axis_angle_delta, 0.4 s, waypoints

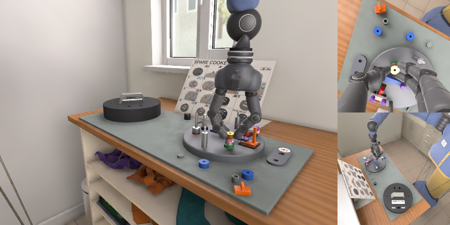R 748 -307 78, -2 3 -100, -63 77 3, 13, tips 0 -19 177, 15 17 178, -15 17 178. Base. Camera 362 -701 278, 43 86 -27, 89 -45 -1

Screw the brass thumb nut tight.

position: -0.2 0.0 0.0; rotation: 0.00 0.00 -1.00 44.2; gripper: 0.0; thumb: 0.0 1.0 -0.3; index: 0.0 -0.8 -0.3; middle: 0.0 -0.6 -0.3
base: 0.0 0.0 0.0
